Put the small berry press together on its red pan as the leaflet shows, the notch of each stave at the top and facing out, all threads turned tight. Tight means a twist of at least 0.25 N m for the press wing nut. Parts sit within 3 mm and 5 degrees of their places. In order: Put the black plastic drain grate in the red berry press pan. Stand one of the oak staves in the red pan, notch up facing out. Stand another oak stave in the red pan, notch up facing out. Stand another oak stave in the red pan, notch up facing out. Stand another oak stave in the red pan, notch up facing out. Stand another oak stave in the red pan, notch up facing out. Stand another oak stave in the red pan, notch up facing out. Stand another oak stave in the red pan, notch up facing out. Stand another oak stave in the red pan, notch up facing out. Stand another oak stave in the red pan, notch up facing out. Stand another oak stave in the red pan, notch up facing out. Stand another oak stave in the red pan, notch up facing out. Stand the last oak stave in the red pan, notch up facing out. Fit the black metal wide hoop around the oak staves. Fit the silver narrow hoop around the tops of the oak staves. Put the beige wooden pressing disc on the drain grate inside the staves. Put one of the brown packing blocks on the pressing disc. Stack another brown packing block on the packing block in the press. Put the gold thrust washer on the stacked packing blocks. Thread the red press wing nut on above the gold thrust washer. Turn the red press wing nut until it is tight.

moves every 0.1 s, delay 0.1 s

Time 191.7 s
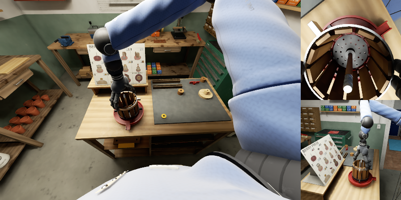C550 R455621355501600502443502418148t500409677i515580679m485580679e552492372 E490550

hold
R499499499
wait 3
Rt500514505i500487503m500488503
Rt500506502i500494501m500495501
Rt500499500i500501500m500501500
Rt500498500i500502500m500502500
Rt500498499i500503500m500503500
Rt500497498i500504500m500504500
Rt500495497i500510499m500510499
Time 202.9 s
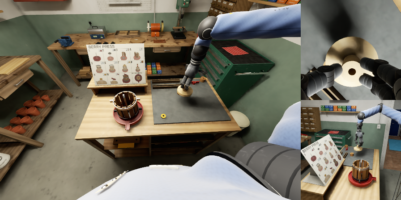C550 R561619386501600501436501423028t500474676i515524677m485525678e653508332 E490550

R438481481e463481527
R439480482e461482526
R439480482e459482525
R439480482e457482524
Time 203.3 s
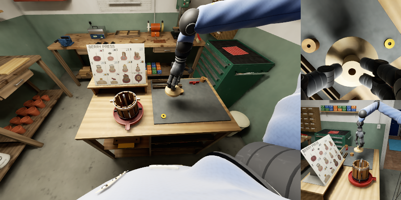C550 R533610378501600501436501423028t500474676i515524677m485525678e631496347 E490550

R438480481e455481522
R439480481e453483520
R439481481e452485519
R440481482e451485517
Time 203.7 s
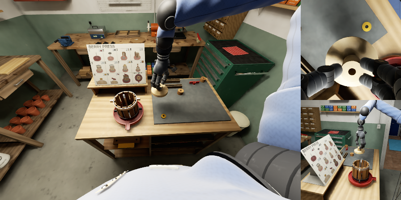C550 R510603371501600501436501423028t500474676i515524677m485525678e615489354 E490550

R440480482e447473509
R440480482e444467502
R439480481e446474502
R439480481e448485505
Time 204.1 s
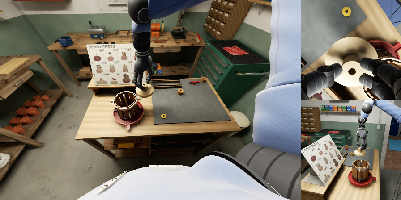C550 R485595364501600501436501423028t500474676i515524677m485525678e591477358 E490550

R441481483e449490505
R443483484e450491503
R454493486e459498503
R472508490e475507507
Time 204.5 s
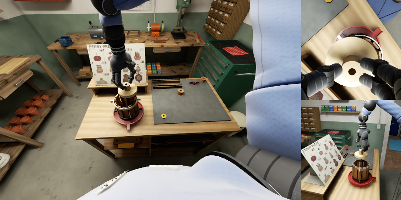C550 R461589357500600501436501423028t500474676i515524677m485525678e567470360 E490550

R489514495e490511508
hold
R500501499
hold
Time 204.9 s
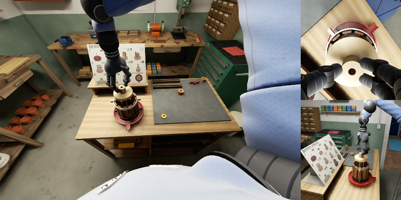C550 R456593356500600501436500423028t500474676i515524677m485525678e559472361 E490550

hold
hold
hold
hold
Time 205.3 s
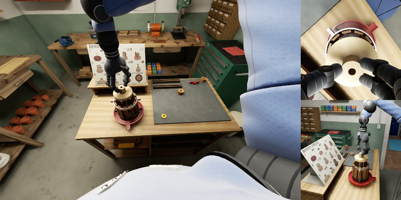C550 R456593356500600501436500423028t500474676i515524677m485525678e559473362 E490550

R500499499
hold
R499499498
hold
hold
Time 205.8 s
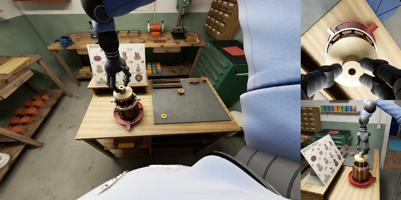C550 R456593356500600501436500423028t500474676i515524677m485525678e560473362 E490550

R499500499
R500502499
R500504498
R500505498
R499505498
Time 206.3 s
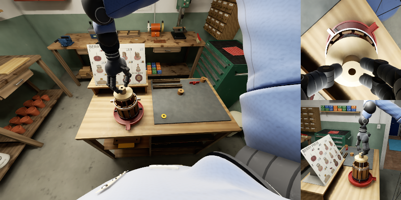C550 R456594356500600501436500423028t500474676i515524677m485525678e559474362 E490550

R499504498
R499503498
hold
Ri500493498
